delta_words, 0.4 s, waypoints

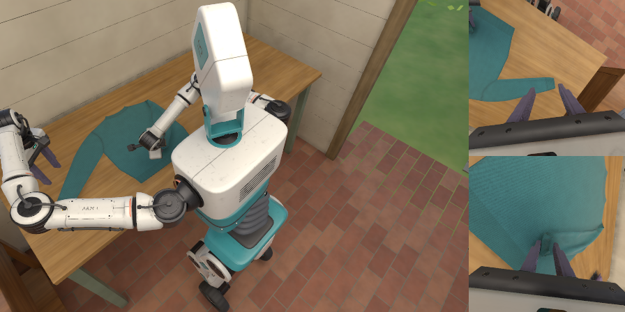R -327 1022 832, -10 82 57, -14 -57 81, 32. L -625 834 550, 0 100 0, -8 0 -100, 61. Base. Camera 1053, 2 79 61, 100 -2 0

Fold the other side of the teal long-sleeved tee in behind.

R right 3 up 7 near 17 tipaway 0 open 8 B500500500
